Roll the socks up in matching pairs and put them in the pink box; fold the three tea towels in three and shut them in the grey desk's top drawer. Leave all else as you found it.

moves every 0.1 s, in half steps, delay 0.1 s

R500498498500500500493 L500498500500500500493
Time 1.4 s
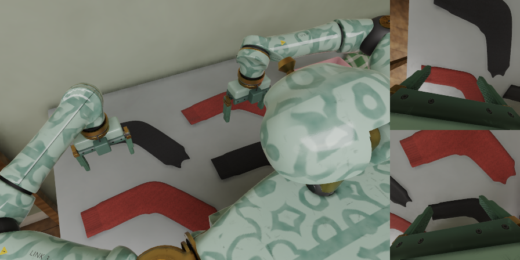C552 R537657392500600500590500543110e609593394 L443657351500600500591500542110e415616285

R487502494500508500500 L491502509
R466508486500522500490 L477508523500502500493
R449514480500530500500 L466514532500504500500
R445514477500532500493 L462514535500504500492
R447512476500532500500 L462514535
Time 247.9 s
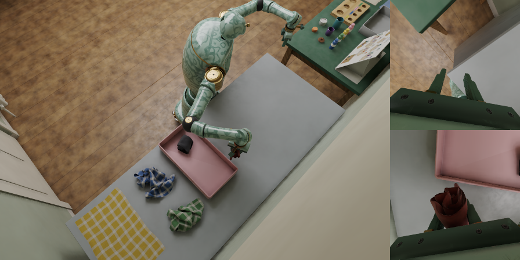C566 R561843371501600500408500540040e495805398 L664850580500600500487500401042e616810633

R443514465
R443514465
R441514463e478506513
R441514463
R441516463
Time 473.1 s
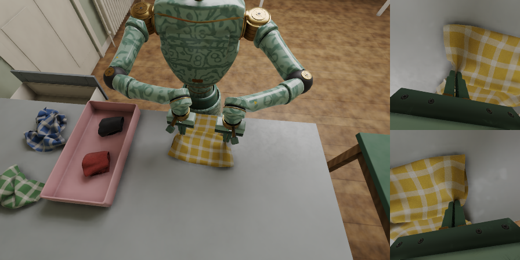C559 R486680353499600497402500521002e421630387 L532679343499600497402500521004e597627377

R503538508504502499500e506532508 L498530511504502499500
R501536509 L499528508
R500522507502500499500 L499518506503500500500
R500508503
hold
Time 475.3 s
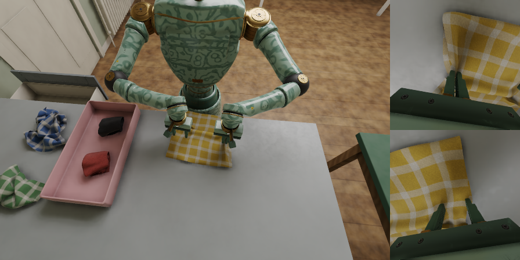C559 R482688356500600500402500522048e417636390 L532686345500600500402499522004e597630378

R496500501
hold
hold
hold
R500496500
R500494500
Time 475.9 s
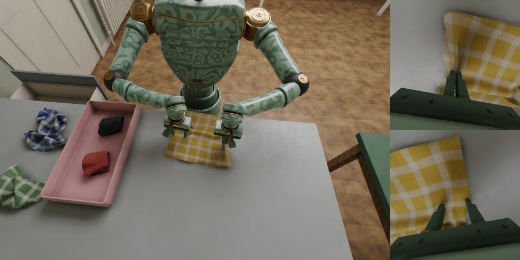C559 R481688356500600500402500522048e417635390 L532686345500600500402500522004e597630378

R498494494500500503500
R497498490
R497502492
R499506498501500502500
hold
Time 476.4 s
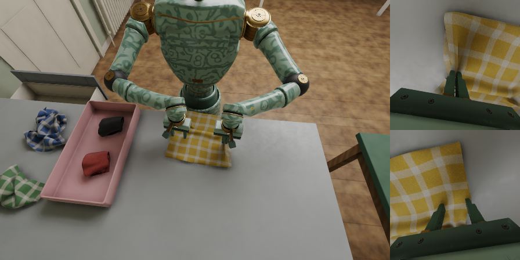C559 R480688354499600500403499522048e417635390 L532686345500600500402500522004e597630378

R501502502500500500497
R501502502500500500490
hold
R498500501500500500509
hold
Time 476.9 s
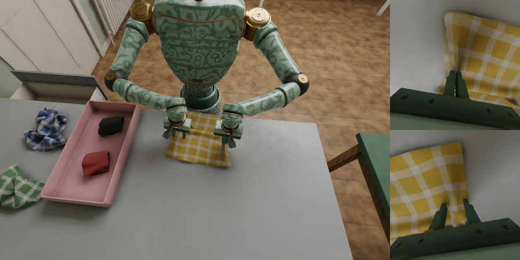C559 R481688354498600500403498522038e418635390 L532686345499600500402499522004e597630378

hold
hold
R500502500
R500504500
hold
R498506501
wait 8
R500506500500500503495
R503506500
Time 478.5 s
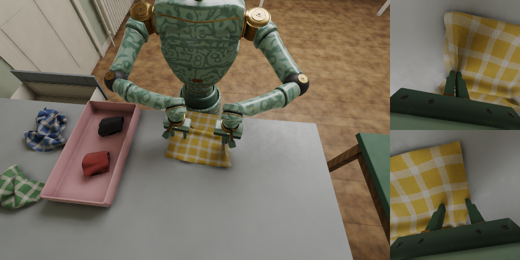C559 R480688354499600500402499522047e417635390 L532686345500600500402500522004e597630378

R504508499501502502490
R504506499
R506506498500500500493
R509506499
R507506500498500501494
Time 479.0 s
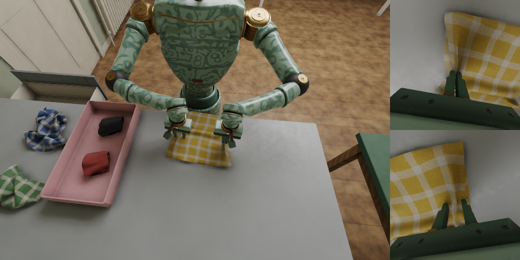C559 R482688354499600500403499523030e419635389 L532686345500600500402500522004e597630378

R507506500
R507506500501500502494
R507506500
R507506500500500500494
R507506500
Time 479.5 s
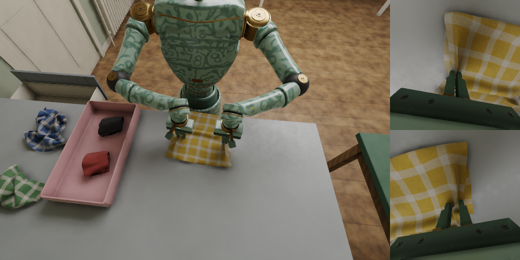C559 R483688354498600501403498523012e420635389 L532686345500600500402500522004e597630378

R507506500500500500496
R507506500
R507506500
R509506499500500500495
R507506500
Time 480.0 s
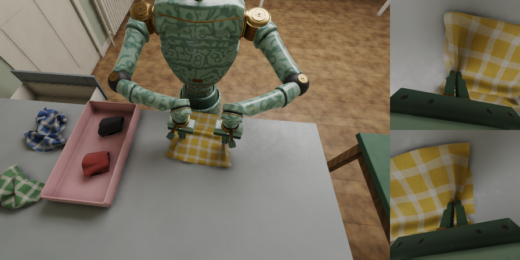C559 R485688353498600500403498523002e422635388 L532686345500600500402500522004e597630378

R506506501
hold
hold
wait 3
R501500502
R501500502500500500518
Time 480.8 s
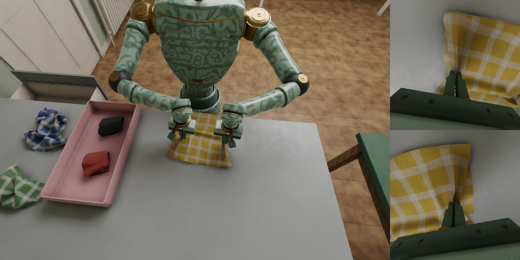C559 R486688353498600500403498523002e423634388 L532686345500600500402500522004e597630378

R494500502
R485500506499500498531
R479500505499500496500
R479500505499498496519
R479500505
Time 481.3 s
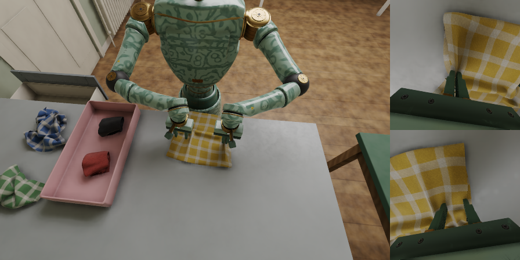C559 R483688354500600500403500523052e420635389 L532686345499600500402499522004e597630378

R483500507498500497500
R488502504
R495506503
hold
R498506501
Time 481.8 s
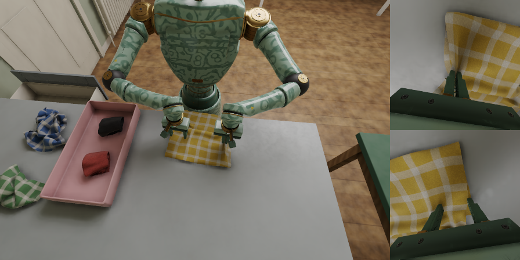C559 R480688355502600499403502522057e415635391 L532686345499600500402499522004e597630378

R498506501502500499500
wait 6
R498508501
hold
hold
R498506501
hold
hold
hold
R498508501
R500508500500500500494
R502508499
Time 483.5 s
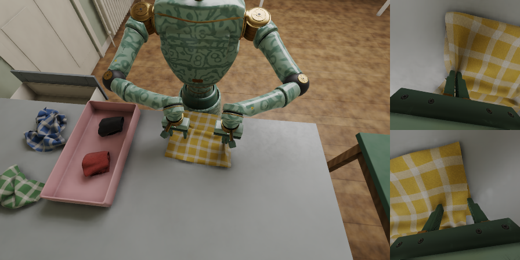C559 R480688355502600499403502522057e415635391 L532686345499600500402499522004e597630378

R504506499502500499495
R507506500
R510506500500500497494
R510506500
R508506501500500500494
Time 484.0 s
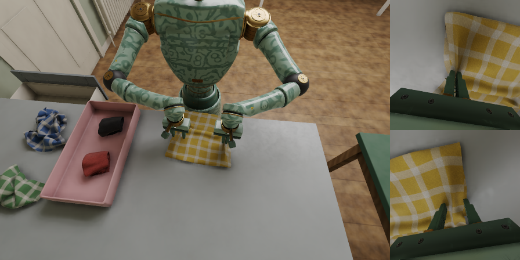C559 R480688354501600499403502523041e416635391 L532686345500600500402500522004e597630378

R507508500
R509506499500500497494
R509506499500500497500
R507506500500500500494
R508508501500500500500
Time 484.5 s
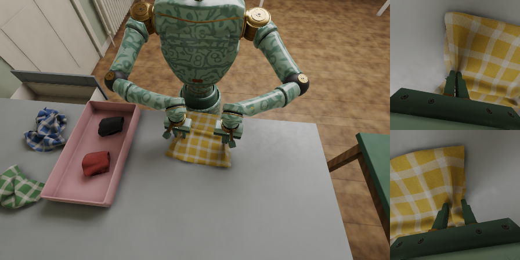C559 R482688354502600499403502523029e418635390 L532686345500600500402500522004e597630378

R508506501500500497494
R510506500
R507508500500500500494
R509506499
R507506500500500500495
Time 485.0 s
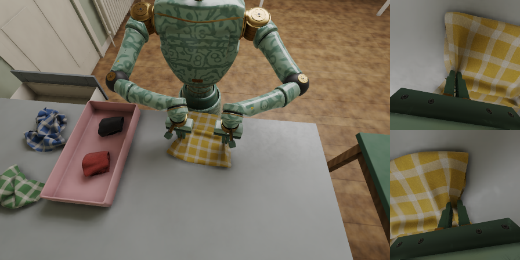C559 R484688354502600499403502523013e419635389 L532686345500600500402500522004e597630378

R507508500
R508508501502500499495
R510506500502500499495
hold
hold
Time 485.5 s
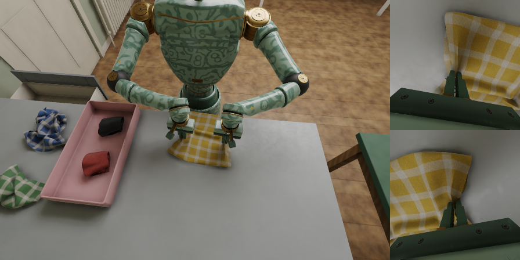C559 R486688353502600499403502523007e421635389 L532686345500600500402500522004e597630378

hold
hold
R503486500500496500500 L500482500500498500500
R502462499501492502500 L500464497500496500500
R500446497500492503500 L500454497500494500500
R499442496500494503500 L502454496499494498500
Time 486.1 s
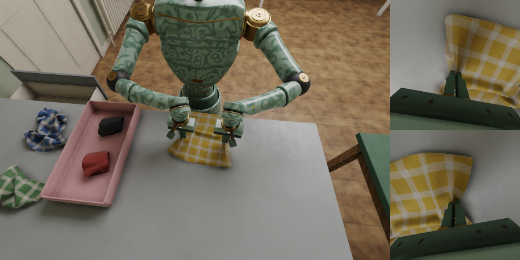C559 R486684353501600500402501519004e421631387 L532681344500600500402500520004e597627377

R498442487498494501500 L501452487497496500500
R497444475496496501500 L498448480496496501500
R496444471494498502500 L497446475494498502500
R496444471494498502500 L497444472493498500500
R496444471492498503500 L497444472493498500500
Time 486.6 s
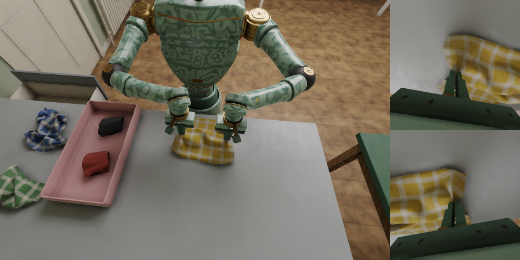C559 R485671348500600497401500516004e422622385 L532669341499600497401500517004e596620375

R496446471491498501500e508474494 L497446475493498500500
R496446471493498500500 L497446475491498501500
R496446471493498500500 L497446472491498501500
R494452465491498501500 L498454467491498501500
R494462457491498501500 L496464461491498501500
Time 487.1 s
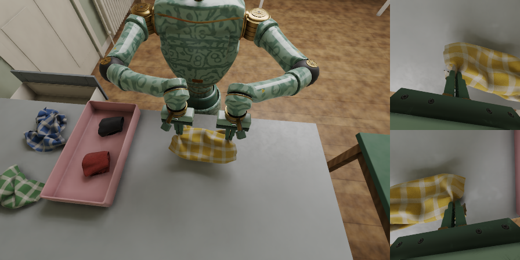C559 R484655340499599490401500514004e424613384 L531654333499599489401500515004e594611373

R495470455491498501500 L494468457491498501500
R495470455491498501500 L496468456491498501500
R495468455491498501500 L495468459491498501500
R495466455490498503500 L495468459491498501500e478496494
R495468455490498503500 L496468456490498500500
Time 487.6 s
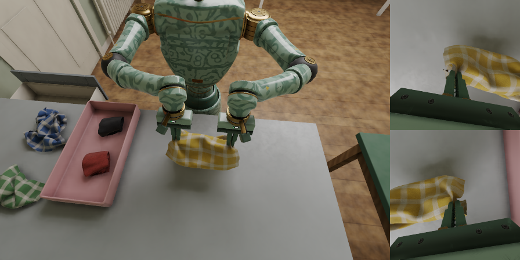C559 R482647328498598483401500512004e430609382 L530646322498598483401500513004e588608372

R493468453488498501500 L496470456490498500500
R495468455490498500500 L495468459488498501500
R495468455490498500500 L496468456490498503500
R495476449490500503500 L495476452490500503500
R494484443490500503500 L495486445488500501500
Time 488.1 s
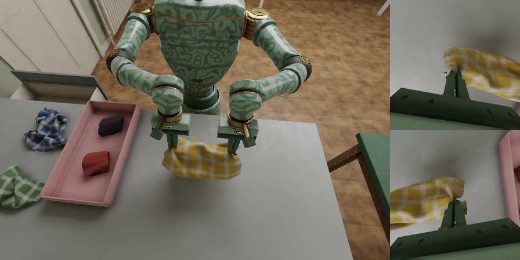C559 R481640317498597476401500511004e435606382 L529639311497597475401500512004e583606370

R494490440488500501500 L492492441488500501500
R494490440488500501500 L492492441488500501500
R492490441488500501500 L492490441488500501500
R495490445488500501500 L495490445488500501500
R496494464 L497494465
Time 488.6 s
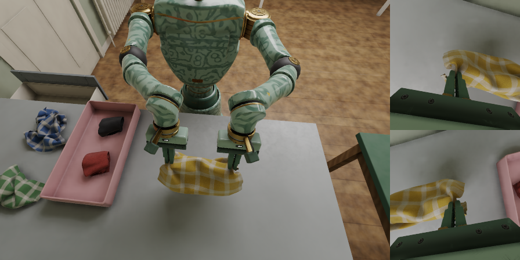C559 R479637300496594467401500511004e452601382 L527636294496594467401500512004e570605368

hold
hold
hold
R498498501498500501500
hold
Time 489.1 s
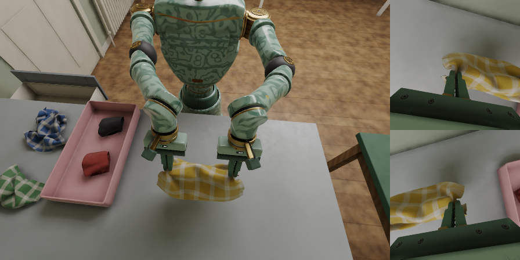C559 R479637297496594465401500511004e456599383 L527635291496593464401500512004e569604368

hold
hold
hold
hold
hold
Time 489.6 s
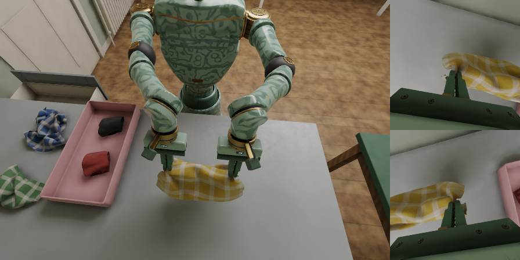C559 R479636297496593464401500511004e455600382 L527635291496593464401500512004e569604368

hold
hold
hold
hold
hold
